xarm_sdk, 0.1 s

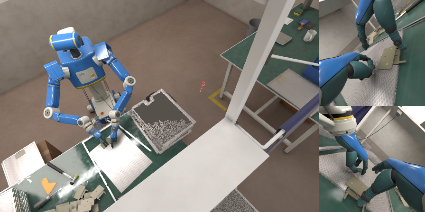R 721 -77 45, 40 14 -91, 86 29 42, 96, tips 16 -6 124, 21 106 124, 4 106 125. L 737 3 -1, 24 -13 -96, -86 43 -27, 0, tips 33 -78 95, 29 -105 123, 5 -40 63. Base. Camera 1537 137 1470, -53 18 -83, 44 90 -8
right.set_servo_cartesian([721.1, -77.1, 45.4, 155.2, -0.3, 108.7])
right.set_gripper_position(850)
right.move_thumb(15.9, -5.8, 124.3)
right.move_index(21.2, 105.7, 124.2)
right.move_middle(4.0, 106.3, 125.3)
left.set_servo_cartesian([737.3, 3.0, -1.3, -164.1, -0.2, -116.5])
left.set_gripper_position(0)
left.move_thumb(33.2, -78.0, 94.5)
left.move_index(29.0, -105.4, 123.1)
left.move_middle(5.1, -40.3, 63.5)
base.move(0.0, 0.0, 0.0)

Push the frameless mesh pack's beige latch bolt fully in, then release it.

right.set_servo_cartesian([720.5, -76.8, 64.0, 155.2, -0.3, 107.6])
right.move_thumb(14.9, -11.2, 123.6)
right.move_index(21.2, 105.6, 124.3)
left.set_servo_cartesian([738.3, 2.7, 15.5, -164.9, -0.2, -117.5])
left.move_thumb(32.9, -78.2, 94.3)
left.move_index(28.0, -97.8, 125.1)
left.move_middle(5.1, -40.3, 63.4)
base.move(-0.1, -0.2, 0.0)
